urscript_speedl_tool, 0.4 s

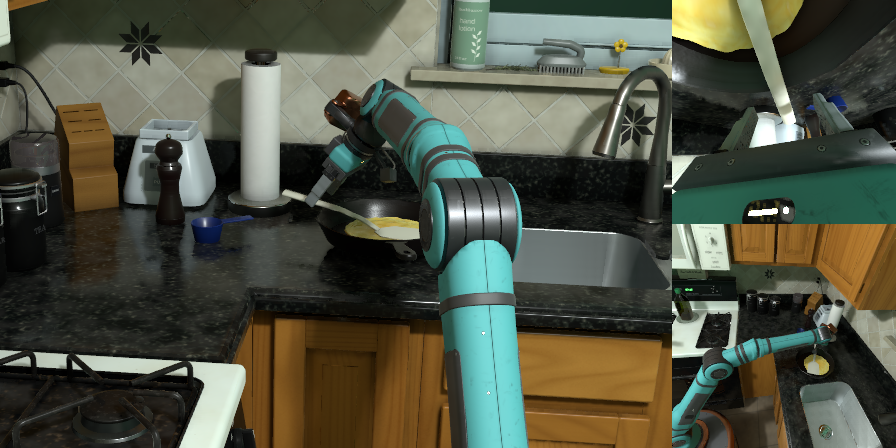R -10 537 1777, -52 82 25, -42 1 -91, 78. Camera 626, 1 32 95, 100 -3 0

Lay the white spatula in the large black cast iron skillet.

speedl(in_tool([0.054, 0.119, -0.152, 0.00, 0.00, 0.00]), a=5)
rq_move(74)
